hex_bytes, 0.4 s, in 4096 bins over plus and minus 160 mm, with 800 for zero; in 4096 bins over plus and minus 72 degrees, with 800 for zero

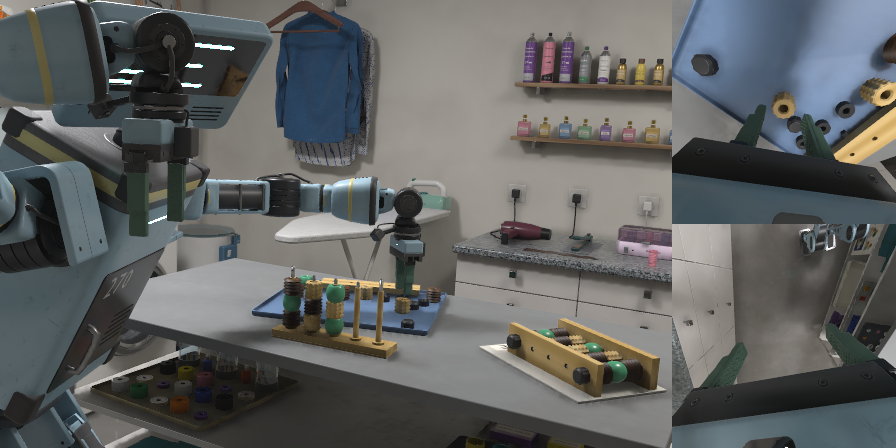R -211 145 911, 0 100 0, 14 0 99, 110. L 185 429 1801, 0 100 0, -25 0 97, 50. Base. Camera 1338, 1 15 99, 100 -4 0

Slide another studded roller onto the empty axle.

8008008008008008000008047FF9318008008008C4800800800
